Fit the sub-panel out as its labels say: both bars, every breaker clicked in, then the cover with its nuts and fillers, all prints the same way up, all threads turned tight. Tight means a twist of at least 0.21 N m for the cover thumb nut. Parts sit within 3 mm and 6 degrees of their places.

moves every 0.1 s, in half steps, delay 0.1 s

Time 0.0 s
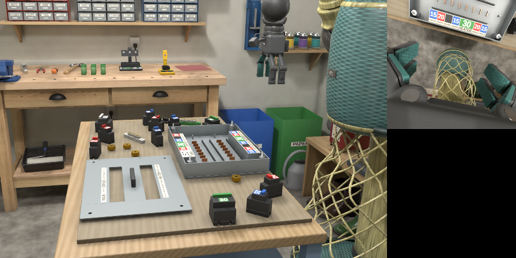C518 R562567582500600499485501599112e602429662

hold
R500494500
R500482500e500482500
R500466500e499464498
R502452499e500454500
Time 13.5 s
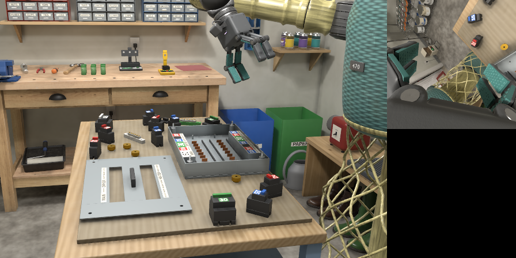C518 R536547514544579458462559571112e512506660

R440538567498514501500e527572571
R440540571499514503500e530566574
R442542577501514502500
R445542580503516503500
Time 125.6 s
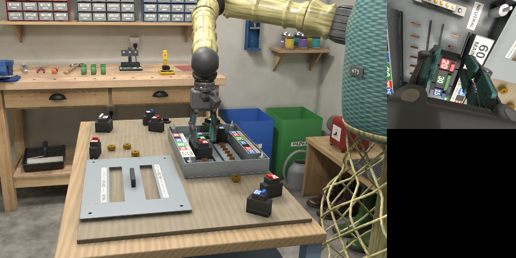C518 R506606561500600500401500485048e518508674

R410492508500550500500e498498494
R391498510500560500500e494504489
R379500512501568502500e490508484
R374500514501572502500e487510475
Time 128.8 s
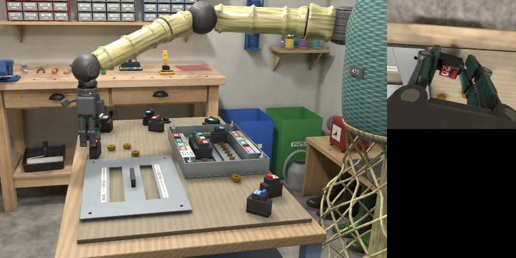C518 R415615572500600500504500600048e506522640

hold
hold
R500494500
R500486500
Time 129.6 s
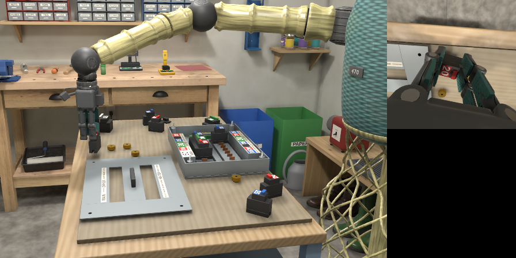C518 R415608571500600500504500600033e507520641

R502464499
R500482500
R500494500
hold
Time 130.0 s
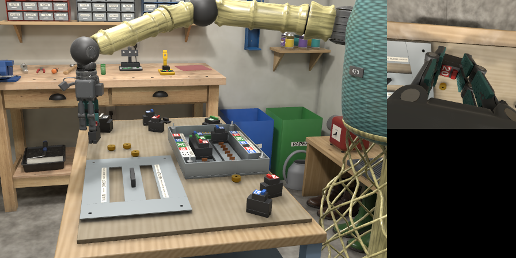C518 R415602571500600500504500600033e507515642

hold
R502490499
R504480499
R511464501500496500500e503486514
R522454503500490500500e507478527
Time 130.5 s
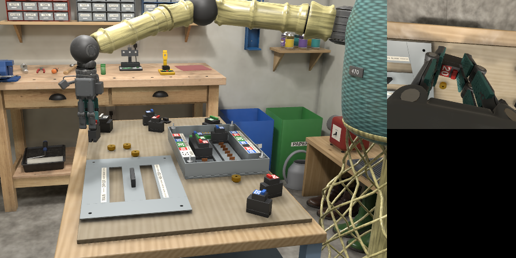C518 R415600571500600500504500600033e507514643

R546458510500478500500e515470550
R572474513500468500500e522474571
R598488519499456498500e527480584
R615496522499446498500e534480592
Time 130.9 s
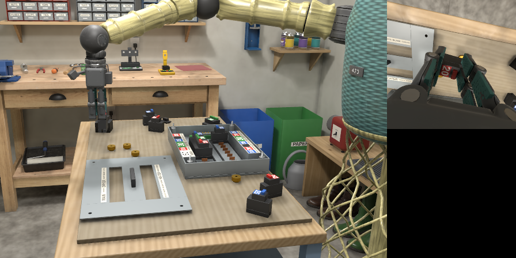C518 R424593573499600500489500599033e510509653

R624500523499442498500e535488590
R629498524501440497500e538492586
R631498525501440497500e542492585
R631498525501440497500e541494577
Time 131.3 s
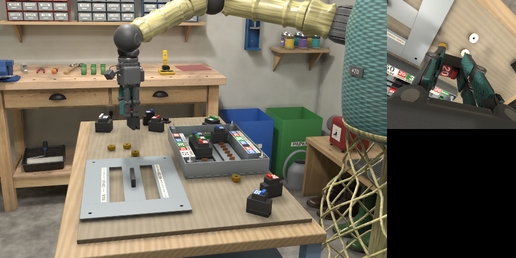C518 R446592578499600500454499589033e518505673

R631500525501440496500e542500574
R629500524501440496500e540504569
R631500525501438497500e541506564
R630498523499438498500e542504562
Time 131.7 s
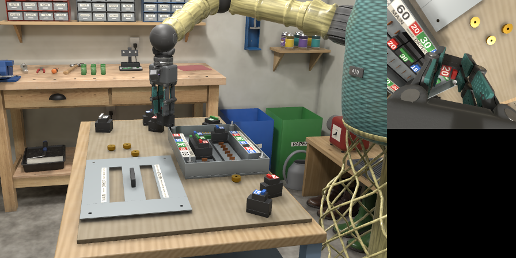C518 R477592584499600500417499556033e527505689

R629500524499440498500e543506557
R627498524501440497500e539510552
R622500524501444497500e537512547
R608500520501450497500e533508540
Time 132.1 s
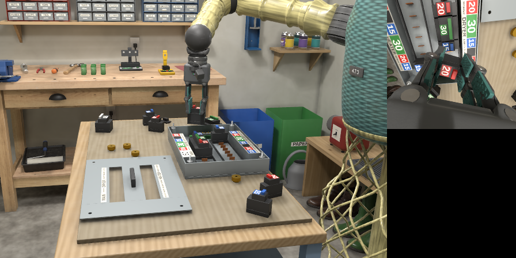C518 R504592589498600500401498515033e536507702

R586508515501460497500
R561514511501470497500
R534536505499484498500
R515556501499494498500
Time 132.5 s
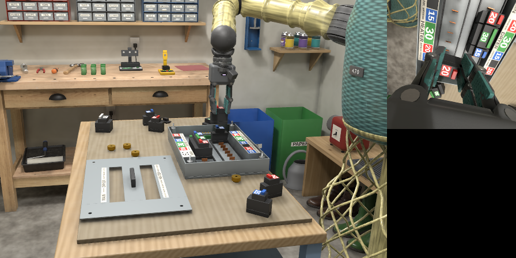C518 R523594593499600500401499484033e542508708

R504566501
R502562499e488528489
R502544499
R502522499
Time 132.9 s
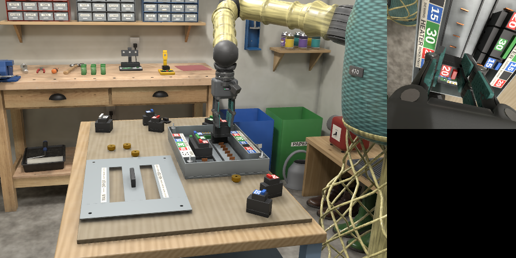C518 R525607593500600500402500482033e540513707

R501506497
hold
hold
hold
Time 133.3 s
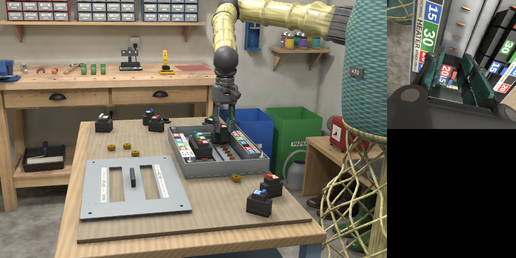C518 R525610593500600499402500482033e539514706

R501500502
hold
R500504500
R500510500
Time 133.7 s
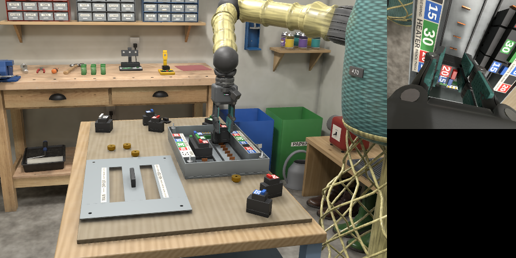C518 R525610593500600499402500482033e539514706

R500512500
R500512500
R502510499
R501506497
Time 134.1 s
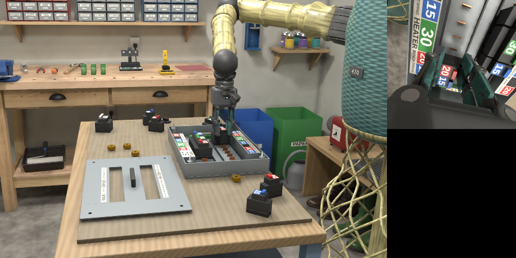C518 R525613593500600500402500482033e539515706

hold
R500502500
hold
hold
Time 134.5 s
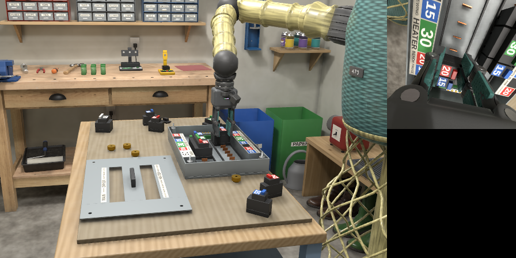C518 R525613593500600500402500482033e538515705

R500508500
R500512500
R500516500
R500520500
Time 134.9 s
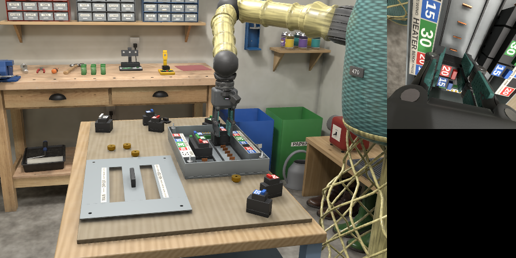C518 R525613593499600500402499482033e538515705

R500524500
R500528500
R500528500
R500526500
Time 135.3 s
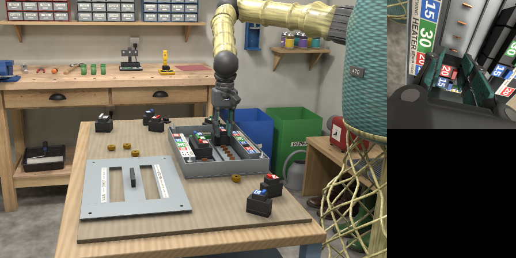C518 R525614593499600501402499482033e538515705

R500512500
R501500502
R500496500
Re505504509
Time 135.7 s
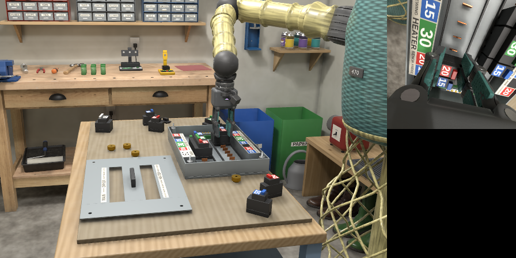C518 R525614593499600501402499482033e538515705

R500494500
hold
hold
R502498499500500500500
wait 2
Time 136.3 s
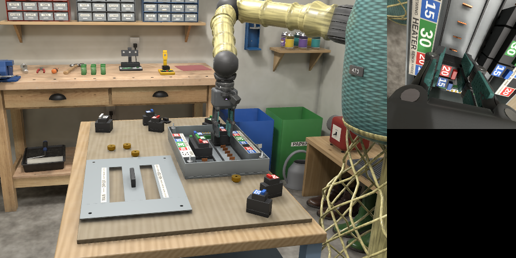C518 R525614593499600500402499482033e538515705

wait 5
R502498499500500500515
hold
hold
hold
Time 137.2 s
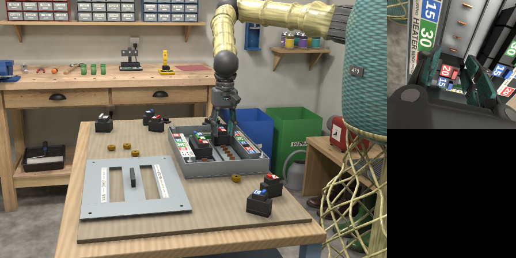C518 R525613593499600500402499482048e538515705

hold
R500496500
R500486500
R498470501498500501500
R493456504
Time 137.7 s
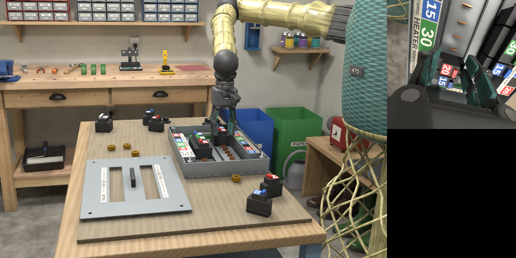C518 R525612593499600500402499482048e538515706

R480456515500504500500
R464470529500510500500
R444486547499516498500e535508535
R422496563502520499500e536514538
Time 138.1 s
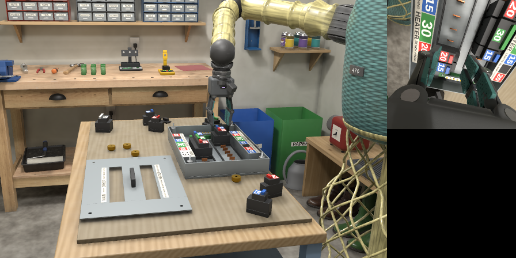C518 R521604597499600499401499485048e543512710

R411498573502524499500
R404500577500526500500
R403500580501526502500
R403500580501526502500
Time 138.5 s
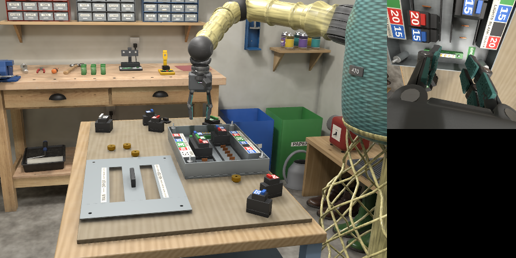C518 R505603610500600499400500499048e551514717

R403500580503526501500e512506511
R403500580503526501500e506510506
R408500576501524502500
R416500569501522502500
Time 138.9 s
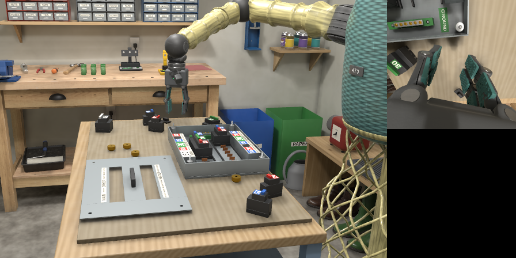C518 R481603630500600500402500521048e554515720

R434502554503518501500
R452508538503512501500
R471514520503508501500
R488516508
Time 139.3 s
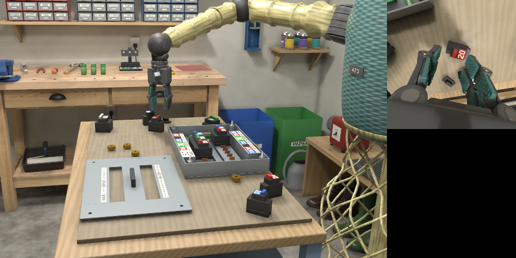C518 R467604642501600499406501534048e553515719

R496512501
hold
R501500497
hold
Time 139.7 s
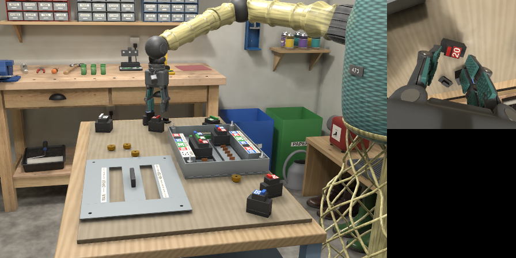C518 R464607644500600500407500536048e552516718

R502500499
R502504499
R501510497498498501500
R501522497498496501500
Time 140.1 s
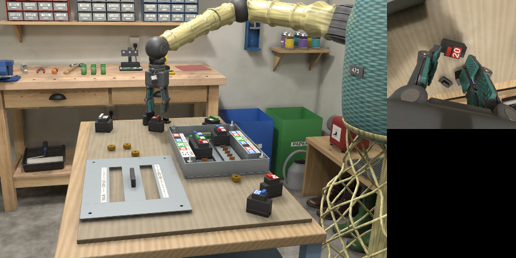C518 R464608644500600500407500536048e552516718

R501536497500496500500e492514494
R501536497
R501524497500498500500
R502510499
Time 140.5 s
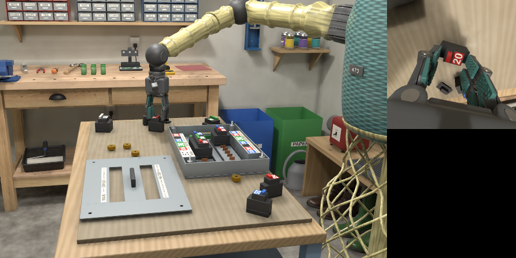C518 R465614643500600500406500533048e550518718

hold
hold
R499498498500500500478
hold
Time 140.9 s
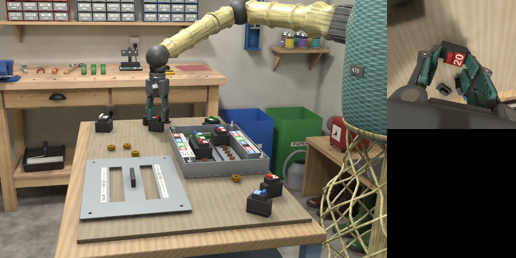C518 R465616644500600500406500533048e550518718

hold
hold
hold
R501494497
R501484497
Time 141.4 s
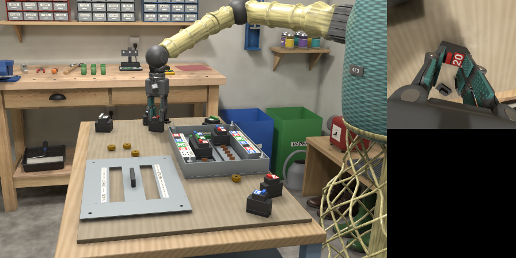C518 R465616644500600500406500533033e550518717

R499466498501500502490
R500452500
R502446499500500500500
R502450499
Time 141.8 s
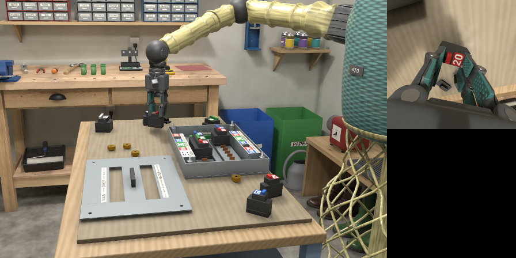C518 R464611643499600500406499533033e551516718

R501464497
R501480497
hold
hold
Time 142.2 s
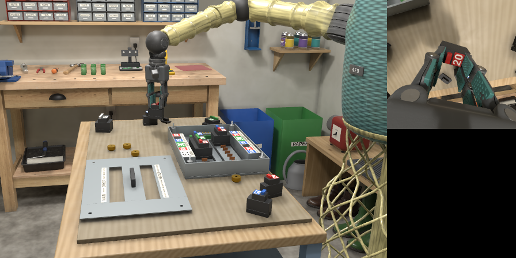C518 R465602643500600500406500533033e553514719

hold
hold
R500490500
R501480497500502500500e503506503
R504464494500508500500e506500504
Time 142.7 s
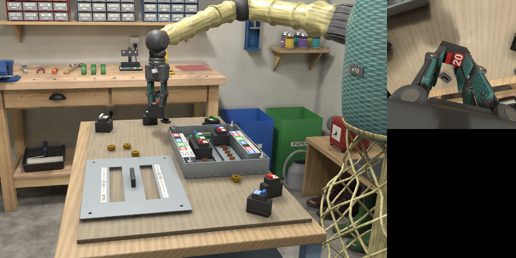C518 R464601644500600500406500533033e553514719

R509454489500516500500
R516458478500532500500
R524476466500548500500
R534490457500564500500
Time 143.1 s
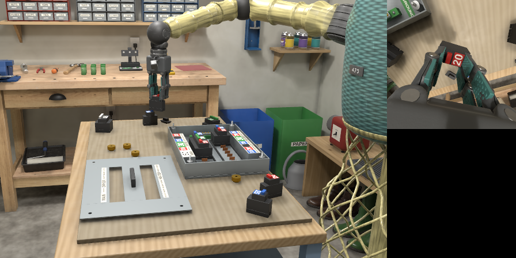C518 R467593640499600500413500550033e554513720

R538496451499576498500e494500496
R541498446499582498500
R543500445499586498500
R543498445500588500500
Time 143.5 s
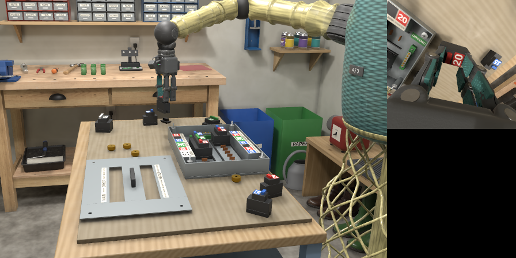C518 R475593630500600500453500589033e553512719

R543498445500586500500e488496489
R543498445500586500500e485496486
R543500445499586498500e485492486
R541498446497586499500e484490484
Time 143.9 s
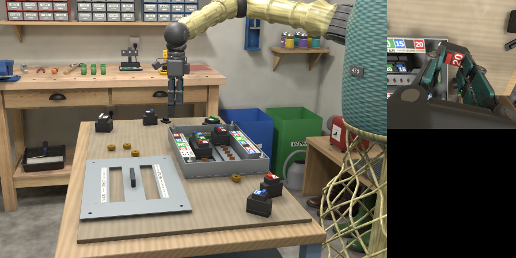C518 R483593620499600500508500600033e550511716

R542498443498588501500e481492481
R543496445500588500500e477494476
R543498445500586500500
R539500448500582500500
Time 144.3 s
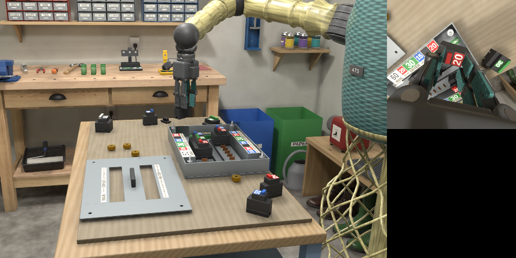C518 R492592608499600500567501575033e545509712

R535500454500574500500
R529502462500558500500e480498479
R521512474500542500500
R512534485497524499500
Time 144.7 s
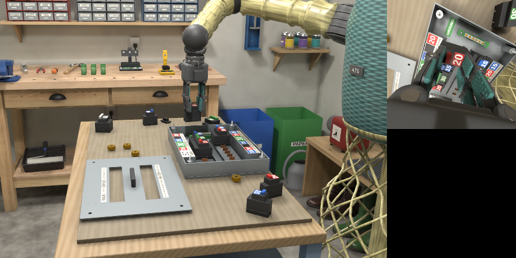C518 R499593598499600501595501530033e541506707

R506556494498510501500
R504564499500504500500
R502562499e489524491
R501544497
